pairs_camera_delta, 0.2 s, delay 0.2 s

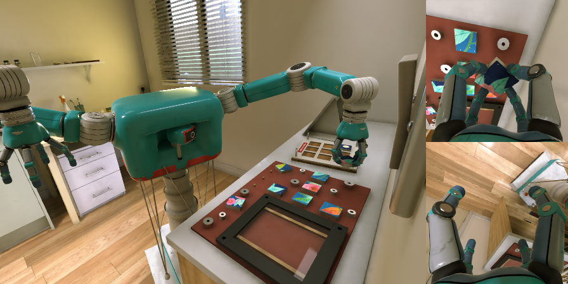R -426 71 538, 8 92 39, 87 -26 42, 120, tips 0 -67 123, 66 0 123, 0 66 123, -66 0 123. L 424 53 682, 9 92 38, 98 -16 15, 45, tips 0 29 123, 29 0 123, 0 -29 123, -29 0 123. Base. Camera 472, -8 -92 -38

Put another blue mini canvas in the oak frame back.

R: grip=+1 thumb thumb_x=+0 thumb_y=+0 thumb_z=+0 index index_x=+0 index_y=+0 index_z=+0 middle middle_x=+0 middle_y=+0 middle_z=+0 ring ring_x=+0 ring_y=+0 ring_z=+0 | L: position x=+57 y=-27 z=+96 rotation rx=+2.2 ry=+18.2 rz=+7.8 grip=-15 thumb thumb_x=+0 thumb_y=-10 thumb_z=-4 index index_x=-16 index_y=+0 index_z=-6 middle middle_x=+0 middle_y=+16 middle_z=-6 ring ring_x=+16 ring_y=+0 ring_z=-6
